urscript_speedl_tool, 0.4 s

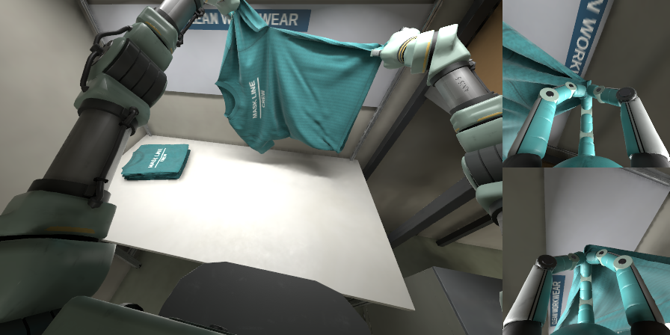R 443 109 673, 19 14 97, -33 94 -7, 2, tips 0 -10 143, 8 4 142, -7 4 143. L -54 -10 769, 19 14 97, -74 -63 23, 1, tips 0 9 143, 7 -4 142, -7 -4 142. Base. Camera 742, 0 70 71, 100 0 0

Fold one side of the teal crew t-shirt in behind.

speedl(in_tool([0.000, 0.000, 0.000, 0.00, 0.00, 0.00]), a=5) # right
rq_move(212) # right
set_thumb([0.000, 0.000, 0.000]) # right
set_index([0.000, 0.000, 0.000]) # right
set_middle([0.000, 0.000, 0.000]) # right
speedl(in_tool([0.000, 0.000, 0.000, 0.00, 0.00, 0.00]), a=5) # left
rq_move(215) # left
set_thumb([0.000, 0.000, 0.000]) # left
set_index([0.000, 0.000, 0.000]) # left
set_middle([0.000, 0.000, 0.000]) # left
set_base([0.000, 0.000, 0.000])
